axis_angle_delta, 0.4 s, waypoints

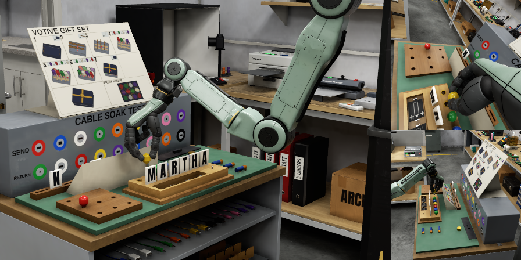R 578 136 126, -18 3 -98, 80 59 -13, 15, tips 20 40 149, 31 73 150, 8 75 150, -13 52 68. Base. Camera -462 1568 627, 51 -83 -24, -85 -52 1

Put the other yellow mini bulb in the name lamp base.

position: -0.3 -0.5 -2.3; rotation: -0.40 0.29 -0.87 1.1; gripper: 0.0; thumb: 0.0 1.0 -0.3; index: -0.1 -0.5 -0.1; middle: -0.1 -0.6 -0.2; ring: 0.0 0.0 0.0
base: 0.0 0.0 0.0
